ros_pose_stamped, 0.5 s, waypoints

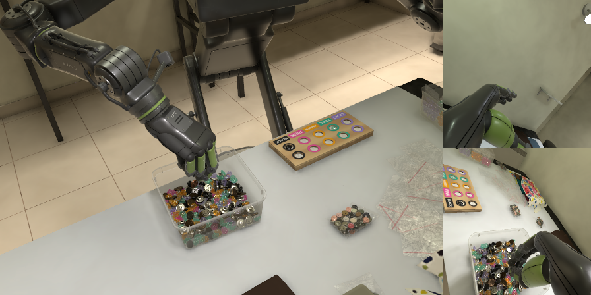R 488 -246 90, -1 0 -100, 63 77 -1, 0, tips 15 41 124, 24 51 125, 6 52 125, -10 41 61, -21 40 55. L 544 131 390, 38 -92 -12, -91 -35 -22, 96, tips 15 12 123, 21 -106 124, 4 -106 125, -13 -107 122, -28 -104 102. Camera 1066 -311 602, -77 15 -62, 26 96 -9
right_pose: {position: {x: 0.4883, y: -0.2460, z: 0.0903}, orientation: {x: -0.336, y: -0.942, z: 0.003, w: 0.006}}
right_gripper: {position: 0.0000}
right_thumb: {thumb_x: 0.0151, thumb_y: 0.0411, thumb_z: 0.1236}
right_index: {index_x: 0.0241, index_y: 0.0510, index_z: 0.1250}
right_middle: {middle_x: 0.0063, middle_y: 0.0523, middle_z: 0.1246}
right_ring: {ring_x: -0.0103, ring_y: 0.0411, ring_z: 0.0611}
right_little: {little_x: -0.0215, little_y: 0.0402, little_z: 0.0551}
left_pose: {position: {x: 0.5444, y: 0.1314, z: 0.3896}, orientation: {x: 0.570, y: -0.482, z: 0.590, w: 0.306}}
left_gripper: {position: 0.0960}
left_thumb: {thumb_x: 0.0150, thumb_y: 0.0120, thumb_z: 0.1231}
left_index: {index_x: 0.0211, index_y: -0.1056, index_z: 0.1242}
left_middle: {middle_x: 0.0040, middle_y: -0.1062, middle_z: 0.1253}
left_ring: {ring_x: -0.0126, ring_y: -0.1069, ring_z: 0.1215}
left_little: {little_x: -0.0281, little_y: -0.1044, little_z: 0.1022}

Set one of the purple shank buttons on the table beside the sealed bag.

right_pose: {position: {x: 0.4764, y: -0.2739, z: 0.0496}, orientation: {x: -0.480, y: -0.877, z: 0.000, w: 0.005}}
right_gripper: {position: 0.0275}
right_thumb: {thumb_x: 0.0151, thumb_y: 0.0251, thumb_z: 0.1246}
right_index: {index_x: 0.0243, index_y: 0.0682, index_z: 0.1252}
right_middle: {middle_x: 0.0063, middle_y: 0.0683, middle_z: 0.1257}
right_ring: {ring_x: -0.0103, ring_y: 0.0410, ring_z: 0.0652}
right_little: {little_x: -0.0215, little_y: 0.0402, little_z: 0.0581}
left_pose: {position: {x: 0.5439, y: 0.1307, z: 0.3899}, orientation: {x: 0.570, y: -0.482, z: 0.591, w: 0.306}}
